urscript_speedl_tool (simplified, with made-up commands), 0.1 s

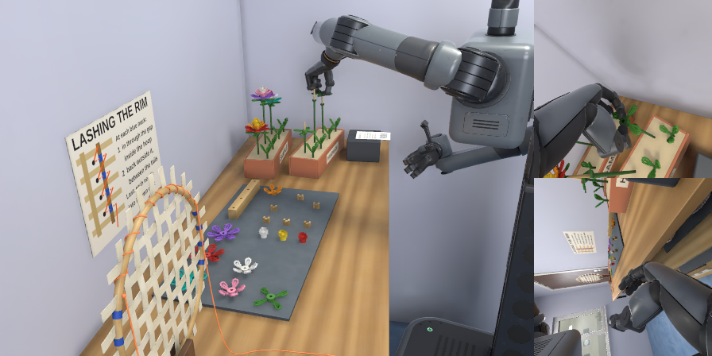R 440 550 1335, -9 -44 -89, -83 53 -18, 50, tips 17 13 124, 27 79 125, 6 80 125, -16 80 121. L 164 429 1631, 0 100 0, 66 0 -75, 4, tips 17 -31 107, 25 -58 108, 6 -45 64, -14 -43 56. Base. Camera 1491, -2 41 91, 100 5 0

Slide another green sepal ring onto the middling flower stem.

right: speedl(in_tool([0.000, 0.000, 0.000, 0.00, 0.00, 0.00]), a=5)
right: rq_move(121)
right: set_thumb([0.000, 0.000, 0.000])
right: set_index([0.000, 0.000, 0.000])
right: set_middle([0.000, 0.000, 0.000])
right: set_ring([0.000, 0.000, 0.000])
left: speedl(in_tool([0.001, 0.002, 0.025, 0.00, 0.00, 0.00]), a=5)
left: rq_move(255)
left: set_thumb([0.000, 0.000, 0.000])
left: set_index([0.000, 0.000, 0.000])
left: set_middle([0.000, 0.000, 0.000])
left: set_ring([0.000, 0.000, 0.000])
set_base([0.000, 0.000, 0.00])
